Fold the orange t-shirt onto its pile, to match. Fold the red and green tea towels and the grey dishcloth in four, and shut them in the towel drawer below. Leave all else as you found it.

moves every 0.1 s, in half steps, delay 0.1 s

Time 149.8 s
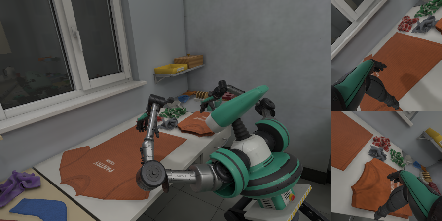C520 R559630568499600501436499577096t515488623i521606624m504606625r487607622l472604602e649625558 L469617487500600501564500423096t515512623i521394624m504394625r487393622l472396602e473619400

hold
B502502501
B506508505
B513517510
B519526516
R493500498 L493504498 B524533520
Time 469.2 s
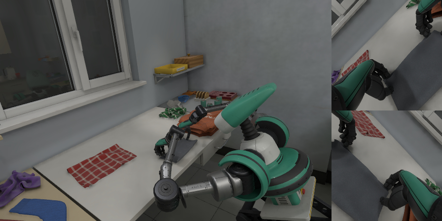C520 R513660545492600503407492535029t515525624i521569626m504569626r488569622l473571609e619622567 L484660500494600507567509426029t515475624i521432625m504432625r487431621l473430609e486641398

R494488502t500498500r500503500l500503500 L494488502m500497500
R492478501500498500500t500497500i500503500m500503500r500503500l500503500e497486497 L491478499t500503500m500497500r500497500l500497500
R492472497500494500500 L488470492
R494464490501488502500t500497500i500503500m500503500r500502500l500503500 L483460483t500502500i500498500m500498500r500498500l500498500
R494460483501478502500r500502500l500502500 L479454478503504501500e504480477
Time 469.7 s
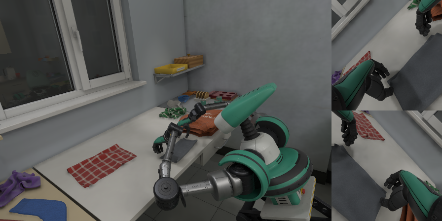C520 R511655544492600503405491531036t515522624i521572626m504572626r487573622l472575609e618620567 L482655499494600507567509426035t515478624i521428625m504428625r487427621l473426609e486639398

R493458481500470500500t500497500i500503500m500503500r500503500l500503500 L477450473505506502500t500502500i500498500m500498500r500498500l500498500
R491460478500466500500 L473452470506506504500
R491468476498466501500t500498500r500502500l500502500 L471458470504506505500t500502500i500499500m500498500l500498500
R488474475498470501500 L470460471504506505500m500499500r500499500
R487476473500472500500i500501500m500501500 L468462472503506503500i500499500m500499500
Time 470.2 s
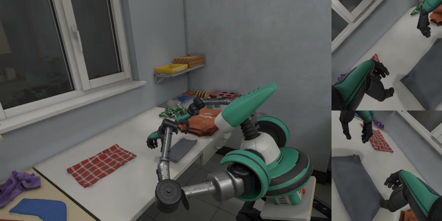C520 R509646538491600500400491504042t515518624i521575626m504575626r487576622l472578609e616619566 L475643492491599511562514423040t515480624i521426625m504425625r487425621l472423609e488636390

R487476471500472500500 L464462469505504502500
R485478467500472500500t500499500r500501500l500501500 L464466469506506504500t500501500i500499500r500499500l500499500
R485480467499474498500e476490492 L462468468506506504500
R484484463499474498500t500499500i500501499m500501499r500501500 L460470468503506503500t500501500i500499500m500499500
R483484462500474500500 L457470467503506503500
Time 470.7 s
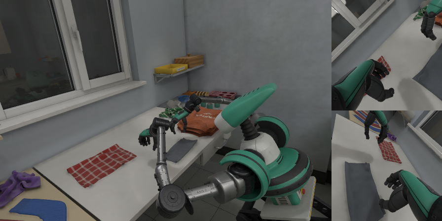C520 R505641530493600499402493479044t514518624i521576626m504576626r487577622l472579609e609618564 L465634484489598516558519421042t515481624i521425625m504425625r487424621l472422609e490635384

R482488460500474500500t501499500i500501500m500501500r500501500l500501500 L460472468506506504500t500501500r500499500l500499500
R484492463500478500500 L463478469
R486496469500482500500 L468484474503504503500e508496482
R489496476500486500500 L476488483e507494484
R492498486 L485492489503502501500
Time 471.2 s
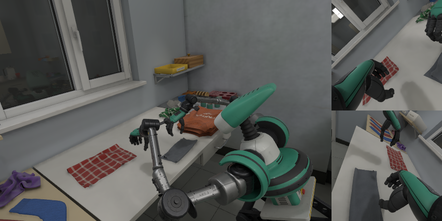C520 R501639521493600498408493461045t515517624i521577626m504577625r487578622l472580609e601618562 L456629477487597520554524419043t515482624i521424625m504424625r487423621l472421609e492635379

hold
R500500500500500500500
hold
hold
R497500493500496500500
R492504484500490500500
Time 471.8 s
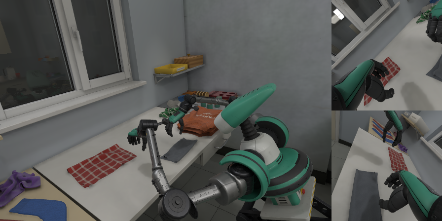C520 R500639520494600497409493460045t515517624i521577626m504577625r487578622l472580609e600618561 L455629476487597520554524419043t515482624i521424625m504424625r487423621l472421609e492634378

R485510473499486498500
R482514464501482497500
R479518457501478497500
R478522453501476497500r500499500l500499500e460504479
R476528454501478497500
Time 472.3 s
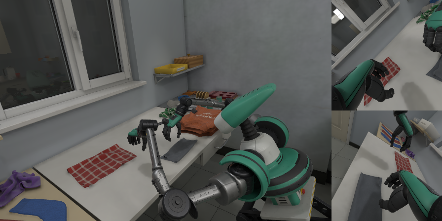C520 R496643511497600497417496445045t515517624i521577626m504577625r487578622l472580609e591620557 L455629476487597520554524419043t515482624i521424625m504424625r487423621l472421609e492634378

R476528455502480499500
R477534457502480499500
R478534459501480497500t500501500i500499500m500499500
R477536457503482497500
R480536459504484499500
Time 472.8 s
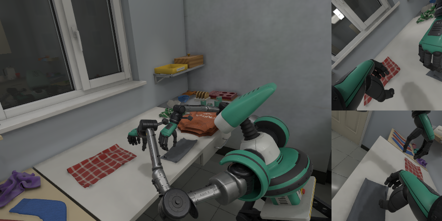C520 R490652499499600499428499431044t515517624i521576626m504577625r487577622l472579609e581624551 L455629477487597520554524419043t515482624i521424625m504424625r487423621l472421609e492634378

R484536470502488499500
R491536482502492499500
R497530493e495508498
R499522498e501502502
R500512500
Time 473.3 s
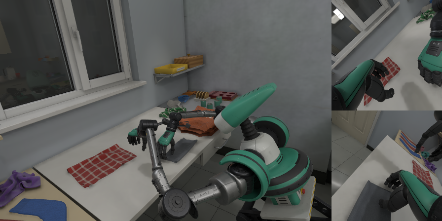C520 R487660495500600501433500426044t515517624i521576626m504576625r487577622l472579609e577627548 L455629476487597520554524419043t515482624i521424625m504424625r487423621l472421609e492634378

hold
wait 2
R502500499
R502502499
R500506500
R500508500
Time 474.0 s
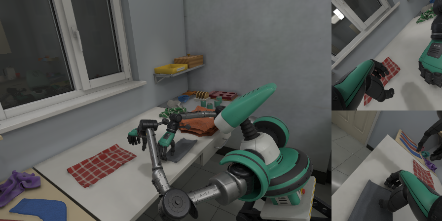C520 R487662495500600500432500426044t515517624i521576626m504576625r487577622l472579609e577628549 L455629476487597520554524419043t515482624i521424625m504424625r487423621l472421609e492634378

R500508500
R502506499
R502508499
hold
R501508502t500502500i500498500m500499500r500495500l500495500
R501508504t501507499i500496499m500498499r500493500l500493500
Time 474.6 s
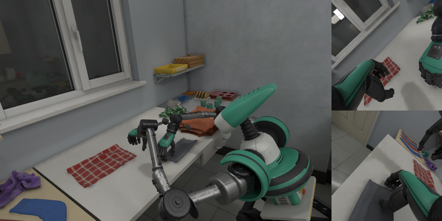C520 R487662495500600501432500426044t515518624i521576626m504576625r487577622l472579609e577628549 L455629476487597520554524419043t515482624i521424625m504424625r487423621l472421609e492634378

R503508503t501514498i500492499m500496499
R503508503t502523495i500488498m500494499
R503506503t502521495i500489498m500494499r500498500l500498500
R504506505t502520494i500488497m500492498r500496500l500496500
Ri500490498m500492499r500495500l500495500
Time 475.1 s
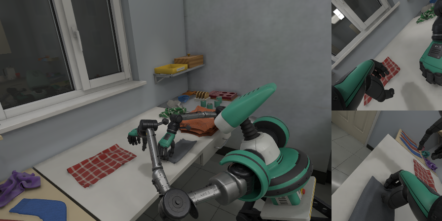C520 R488663496500600500432500426012t517540620i521564624m504569624r487569622l472571609e578629550 L455629476487597520554524419043t515482624i521424625m504424625r487423621l472421609e492634378

R506504504t500504500i500494499m500495500r500495500l500495500
R506504504500500500500i500496500m500497500r500495500l500495500
R506506504498500501500t499498502i500497500m500498501r500495500l500495500
R504508505498500501500t499497502r500496500
R505508507498500501500t499497502m500498500r500497500l501497500
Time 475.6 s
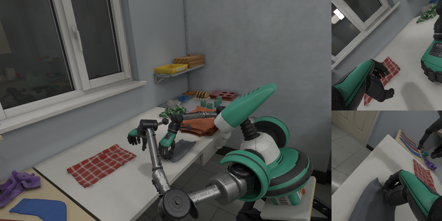C520 R489663496499600499432498426002t517544620i521560624m504563624r487561622l472563609e579629551 L455629476487597520554524419043t515482624i521424625m504424625r487423621l472421609e492634378

R507508506498500501500t500501500i499496499m500497500r500497500l501497500
R507508506496500501500t500501500
R505508507496500501500t500507497i500493498m500496499
R505508507498500501500t501510496i500492498m500496499r500499500
R506508504499500503500t501514494i500489497m500494499
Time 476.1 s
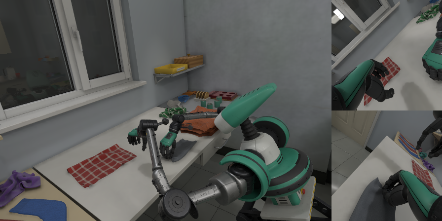C520 R490663497496600496432495426001t517544620i521559624m504561624r487558622l473560609e582631553 L455629476487597520554524419043t515482624i521424625m504424625r487423621l472421609e492634378

R506510504499500503500t501515493i499488496m500494498r500499500l500499500
R507510506496500501500t501516493i499487496m500494498r500498500l500498500
R507510506m500494498
R505510507498500501500i500486495r500498500l500498500
R505510507499500503500t502517492i500485495m501493498r500498500l500498500
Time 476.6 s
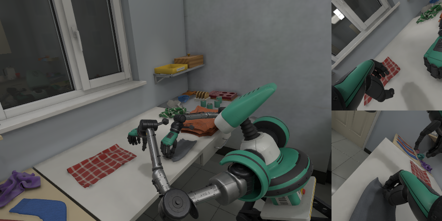C520 R491663498494600493433491427000t517545621i520559625m504559624r487556622l473558609e584632555 L455629476487597520554524419043t515482624i521424625m504424625r487423621l472421609e492634378

Ri499484495
R504508505
Rt501518492i499484494m500492497r500499500l500499500
R501510502499500498500r500499500l500498500
Ri500483493
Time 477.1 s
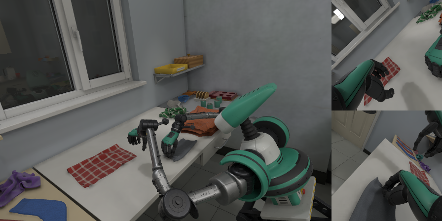C520 R491663499492599492433489427000t517545621i520559625m504558625r487554622l473556609e585633556 L455629476487597520554524419043t515482624i521424625m504424625r487423621l472421609e492634378

Rt501519491m500492497r500499500
Rr500499500
hold
Rr500499500
R503508501
R503502503502498499500
R505492507
R506480510
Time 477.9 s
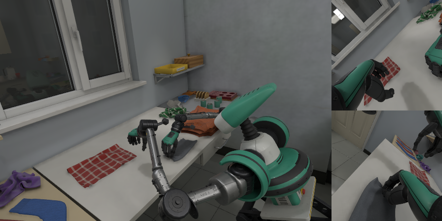C520 R492662500493599492433489426000t517545621i521559625m504558625r487552622l473554609e585633556 L455629476487597520554524419043t515482624i521424625m504424625r487423621l472421609e492634378

R509470513m500492496l500499500
R510464515498500501500t501519491i499483494
R514464518m501493497
R515466522498500501500m501493497r500499500
R517466521t501520490m501493497l500499500
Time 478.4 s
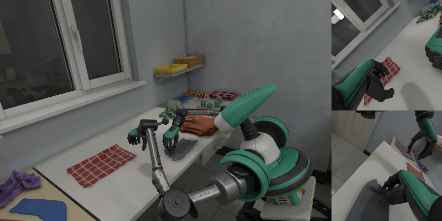C520 R494654504492599491433488427000t518545622i523558626m504556624r487552622l473553609e588631558 L455629476487597520554524419043t515482624i521424625m504424625r487423621l472421609e492634378

R518468523498500501500i497483493
R518466525499498503500m501493497e521488511
R519468527499498503500e521488511
R519468527496500501500i500482493r500499500e519494510
R519468527m500493497e521494509
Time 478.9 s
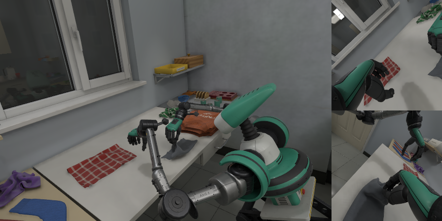C520 R499646510490599490434486426000t517546621i520558626m505555625r487551622l473553609e593628560 L455629476487597520554524419043t515482624i521424625m504424625r487423621l472421609e492635378

R520474529496500501500
R520482531497500503500
R524490534497500503500t500521490m500495498l500499500
R524492536497500503500
R526496535497500503500r500499500
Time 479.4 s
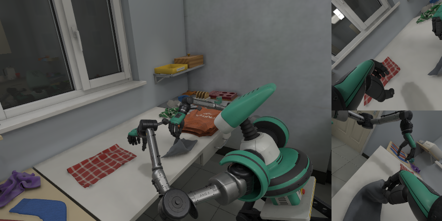C520 R504641519487598487434482427000t518546622i523557626m504551624r487550622l472552609e600629564 L455629477487597520554524419043t515482624i521424625m504424625r487423621l472421609e492634378

R524500536t500521489i497481492l500499500
R524504534498500501500
R522512530m501496498e527506509
R519520527
R516524526
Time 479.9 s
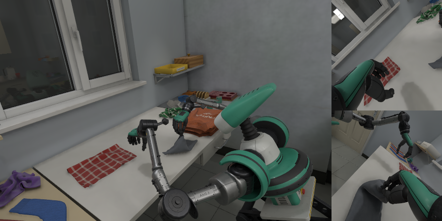C520 R510643527486598485434480427000t519546622i524557626m504551624r487549622l472551609e607632566 L455629477487597520554524419043t515482624i521424625m504424625r487423621l472421609e492634378

R514524518
R509520513
R507512508
R503504503
hold
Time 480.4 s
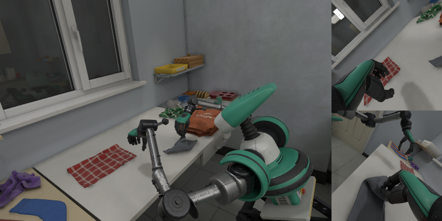C520 R512647530486598485434480427000t519546622i524557626m505551624r487549622l472551609e610634567 L455629476487597520554524419043t515482624i521424625m504424625r487423621l472421609e492634378

hold
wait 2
R503502503
R505506507
R508510510
R509514513
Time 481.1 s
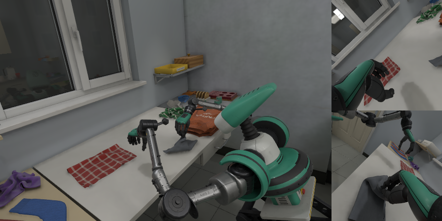C520 R513649532487598485434480427000t519546622i524557626m505551624r487549622l472551609e611635568 L455629476487597520554524419043t515482624i521424625m504424625r487423621l472421609e492634378

R514518518
R514520520
R516520520
R516522520
R516520520
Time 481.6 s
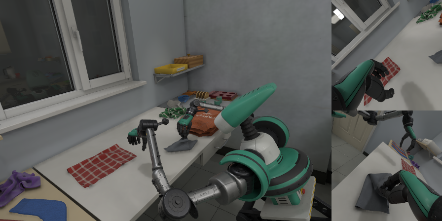C520 R516654537486598485434480427000t519546622i524557626m505551624r487549622l472551609e616638569 L455629476487597520554524419043t515482624i521424625m504424625r487423621l472421609e492634378

R516520520501500497500
R515518518503500497500
R513516517503500497500e511496502
R509512513503500497500
R505506509
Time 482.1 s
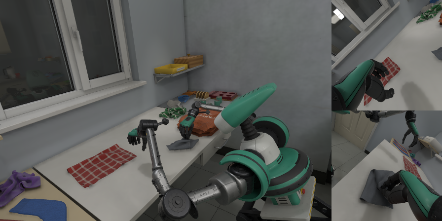C520 R520659541489599487434483427000t519546622i524557626m505551624r487549622l472551609e619639569 L455629476487597520554524419043t515482624i521424625m504424625r487423621l472421609e492634378

R503504503
R503502501
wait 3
Ri496482493
Rt499513494i496488495m500500499r500503500l499504500
Rt497496500i497498498m499507501r500507500l499507500
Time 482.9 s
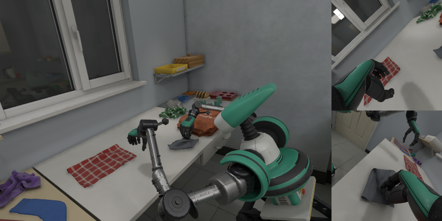C520 R520659542489599488434483427000t519546622i524557626m505551624r487550622l472552609e620639569 L455629476487597520554524419043t515482624i521424625m504424625r487423621l472421609e492634378

Rt497485502i498506499m499512501r500512500l500514500
Rt497482503i499507500m500512502r500509500l500511500
Rt498484502i499508500m500508501r500508500l501507500
Rt499494501i499503500m500503501r500505500l501504500
Rt500499500
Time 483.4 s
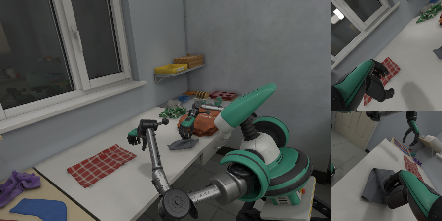C520 R520659542489599488434483427022t515528624i521565625m504565625r487563622l472565609e620639569 L455629476487597520554524419043t515482624i521424625m504424625r487423621l472421609e492634378

R503498501t501500500i500501500m500501500r500503500l500503500
R507498506
R511496513502500499500t500498500i500503500m500502500r500503500l500503500
R515488516505500496500t500496500i500504500m500504500r500504500l500504500
R515478518507502495500t500497500i500502500m500502500r500503500l500502500
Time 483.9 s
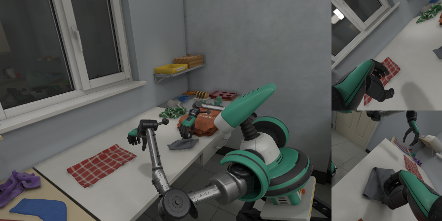C520 R522658544490599489434485427026t515527624i521567625m504567626r487568622l473570609e621638569 L455629477487597520554524419043t515482624i521424625m504424625r487423621l472421609e492634378

R517464515506506493500t500495500i500504500m500505500r500505500l500504500
R518452512506510493500t500498500i500502500m500502500r500502500l500502500
R517446506506514493500t500496500i500504500m500504500r500503500l500504500
R517446500505518496500t500498500
R518446495503522497500t500497500i500503500m500503500r500503500l500503500e521470498
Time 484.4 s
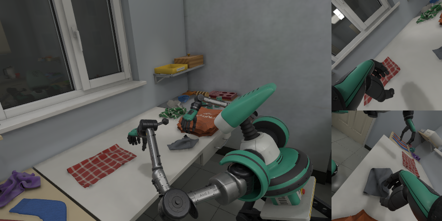C520 R526647547494600495426492433036t515522624i521572625m504572626r487572622l472575609e623633569 L455629476487597520554524419043t515482624i521424625m504424625r487423621l472421609e492634378

R521448494501524497500l500502500
R521446494501526497500t500498500r500502500
R522448496502526499500t500498500i500501500m500501500l500501500
R521448498501526502500r500501500l500501500
R522450500498528505500i500501500m500501500l500501500
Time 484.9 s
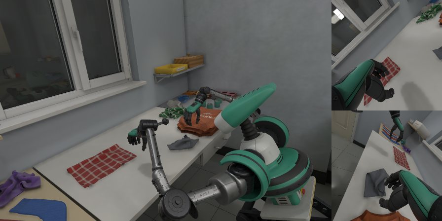C520 R532634546494600497413493452040t515519624i521574625m504574626r487575622l472577609e628627569 L455629476487597520554524419043t515482624i521424625m504424625r487423621l472421609e492634378

R520452503497528508500
R519460504497524508500
R515470501498518505500
R511478500499514503500
R504488500499508503500
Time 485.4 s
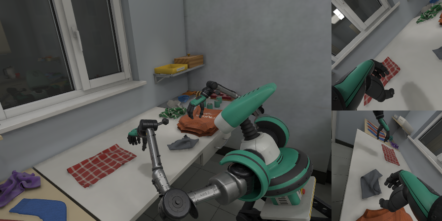C520 R536624546488599496405487470041t515519624i521575625m504575626r487575622l472577609e634625568 L455629476487597520554524419043t515482624i521424625m504424625r487423621l472421609e492634378

hold
hold
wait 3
B501499500
B505496500
B510491500
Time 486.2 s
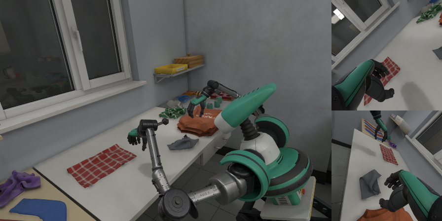C520 R536624547487599496405487471041t515519624i521575625m504575626r487575622l472577609e634625569 L455629477487597520554524419043t515482624i521424625m504424625r487423621l472421609e492634379

B516486500
B521481500
B526477500
B529473501
B532471501
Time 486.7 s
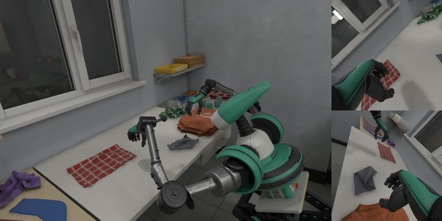C520 R534624560487599496405487471041t515519624i521575625m504575626r487575622l472577609e632625584 L453629490487597520554524419043t515482624i521424625m504424625r487423621l472421609e490634394

B534469500
B536468500
B536468500
B535469500
B533470500
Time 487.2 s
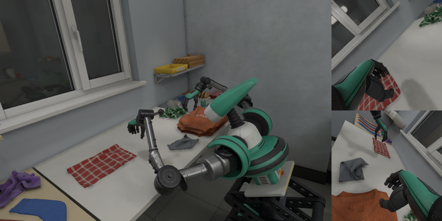C520 R529624584487599496405487471041t515519624i521575625m504575626r487575622l472577609e628625608 L449629514487597520554524419043t515482624i521424625m504424625r487423621l472421609e486634418

B530472501
B527475500
B523479500
B518484500
B513489500
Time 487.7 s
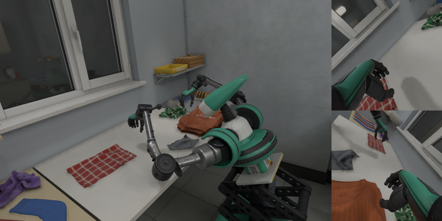C520 R526624603487599496405487471041t515519624i521575625m504575626r487575622l472577609e625625625 L446629533487597520554524419043t515482624i521424625m504424625r487423621l472421609e483634435

B507494500
hold
hold
hold
hold
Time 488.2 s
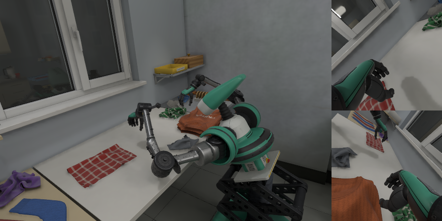C520 R526624606487599496405487471041t515519624i521575625m504575626r487575622l472577609e624625628 L445629535487597520554524419043t515482624i521424625m504424625r487423621l472421609e483634437

hold
hold
hold
Re502496499
Re513482495 Le500500500
Re520472490
